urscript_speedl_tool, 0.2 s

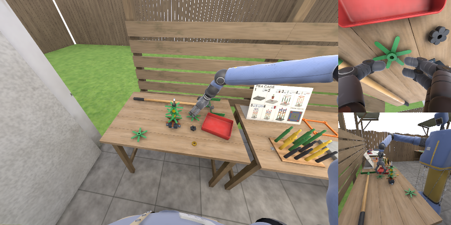R 205 634 665, -30 95 13, -64 -9 -76, 41, tips 0 -33 158, 15 31 160, -15 30 160. Base. Head 1 43. Camera 689, 0 69 73, 100 0 0

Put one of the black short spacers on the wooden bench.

speedl(in_tool([-0.034, 0.096, -0.198, 0.00, 0.00, 0.10]), a=5)
rq_move(192)
set_thumb([0.000, 0.016, -0.005])
set_index([0.000, -0.004, 0.000])
set_middle([0.000, -0.011, -0.004])
set_base([0.000, 0.000, 0.00])
set_head([0.00, 0.00])
